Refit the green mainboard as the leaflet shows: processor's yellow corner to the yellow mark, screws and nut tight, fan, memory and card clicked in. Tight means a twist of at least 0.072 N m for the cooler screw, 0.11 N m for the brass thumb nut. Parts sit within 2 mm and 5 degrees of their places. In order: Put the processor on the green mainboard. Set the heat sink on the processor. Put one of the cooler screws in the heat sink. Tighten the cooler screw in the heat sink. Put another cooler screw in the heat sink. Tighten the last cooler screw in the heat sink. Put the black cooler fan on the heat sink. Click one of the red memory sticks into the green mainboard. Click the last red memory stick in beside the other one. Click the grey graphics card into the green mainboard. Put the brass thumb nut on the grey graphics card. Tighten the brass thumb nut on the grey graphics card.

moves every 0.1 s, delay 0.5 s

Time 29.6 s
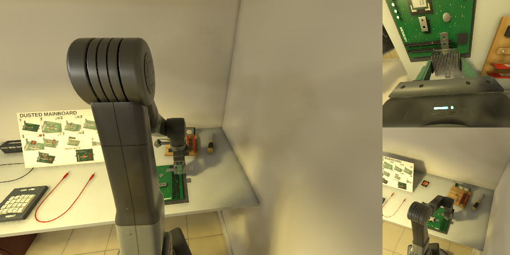C535 R478646373501600501487500599066e469518312

R489508495
R496502499
hold
hold
hold
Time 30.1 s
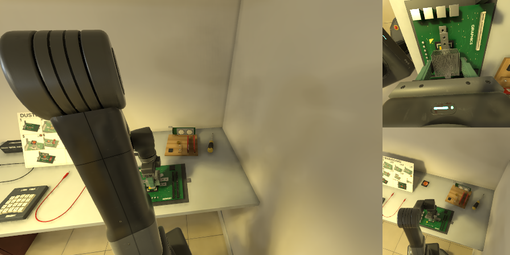C534 R454649360501600500487500599066e462516304

hold
R501500500
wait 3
R500503500
R500507500
R500508500
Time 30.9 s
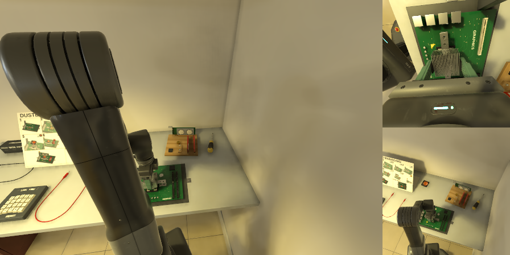C535 R453649360500600500487500599066e461517305

R500506499
R500505499
R500503500
R500503500
R500502499
hold
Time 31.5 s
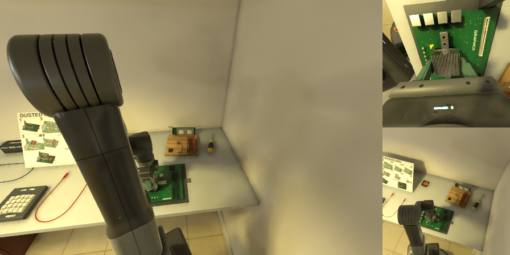C535 R453653360500600500487500599066e460518308

hold
R500501500500500500515
hold
hold
hold
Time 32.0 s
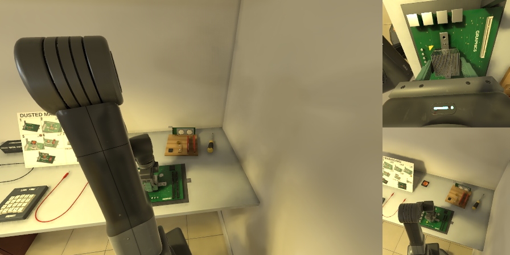C535 R453654360500600500487500599066e459518310

hold
hold
R500489499
R500478499
R501470499
R502468503500498500460
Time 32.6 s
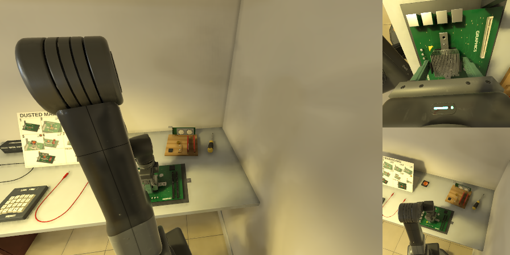C535 R453655360500600500487500599081e459518310

R508472519500490500460
R516479536500481500460
R523488550499470500460
R526496556500461500467
R527501559500456499500
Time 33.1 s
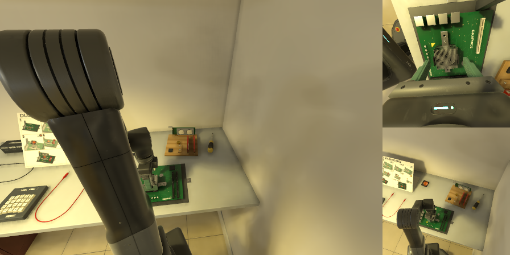C534 R453643361500600501486499599081e464515300

R527502559501454499500
R527505559501454500500
R527509558501456500500
R526515555501462499500
R523521549501469499500
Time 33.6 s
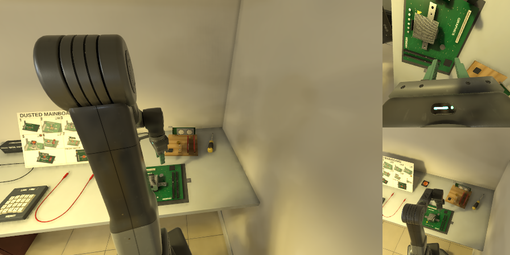C535 R465637387500600500433500574019e465519316

R515524534501480499500
R508523518501490499500
R502514506501496500500
hold
hold
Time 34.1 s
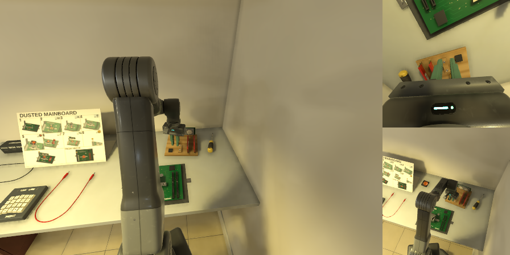C535 R479644417500600500400500508018e468532342

hold
hold
hold
R499499498
R499498498
